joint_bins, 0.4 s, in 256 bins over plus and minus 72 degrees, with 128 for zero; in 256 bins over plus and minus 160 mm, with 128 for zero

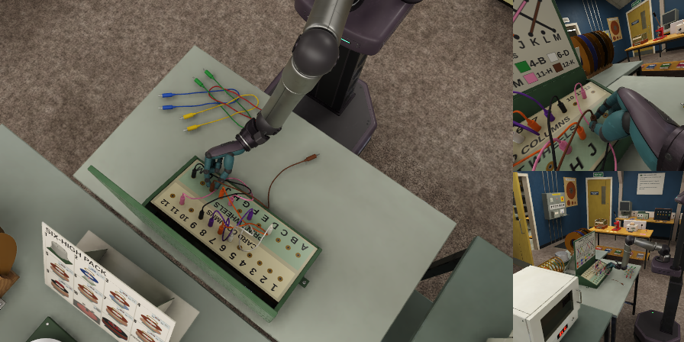R joints -19 74 -15 99 30 -62 71, 668 9 897, 82 30 -48, 44 -87 21, 0, tips 18 36 124, 16 57 125, 7 45 63, -10 43 56, -22 42 51. Torso joints 789. Base. Camera 912 356 2192, -25 -20 -95, -60 80 -1

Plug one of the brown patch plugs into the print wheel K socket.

128 128 128 128 128 128 128 28 125 105 135 123 152 135 127 127 134 128 125 136 128 126 132 128 128 128 128
